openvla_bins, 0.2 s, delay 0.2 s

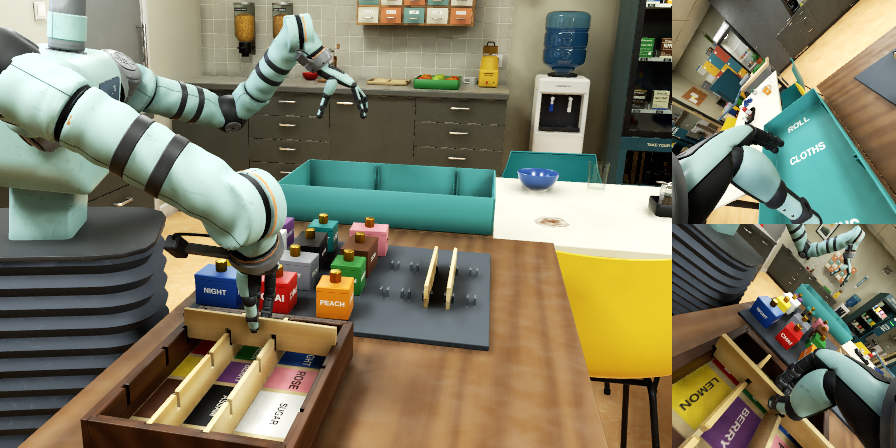R -101 122 859, -6 95 30, 20 -28 94, 1, tips 13 31 104, 20 45 106, 5 45 105. L 13 -249 1535, -2 96 29, -99 2 -12, 81, tips 13 10 103, 18 -89 104, 3 -90 105. Base. Camera 438, 1 -96 -28

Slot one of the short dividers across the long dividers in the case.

128 130 129 128 128 128 1 128 128 128 128 128 128 128 128 128 128 128 128 128 128 128 255 128 128 128 128 128 128 128 128 128 128 128 128
